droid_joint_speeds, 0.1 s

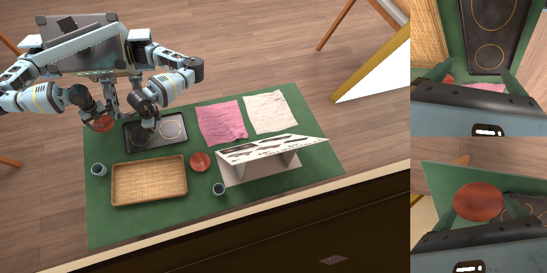R joints 144 16 -94 114 -83 81 -111, 425 9 74, 14 8 -99, -49 87 0, 101. L joints 146 51 -90 105 99 -107 137, 509 291 142, 2 15 -99, -99 13 0, 110. Torso joints 249. Base. Camera 960 423 999, -39 9 -91, 14 99 4

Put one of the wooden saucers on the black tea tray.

[0.00, 0.00, 0.00, 0.00, -0.01, -0.01, 0.00, 0.25, 0.00, -0.01, 0.00, 0.00, 0.00, -0.01, 0.02, 0.00, 0.000, 0.022, 0.140, -0.10]
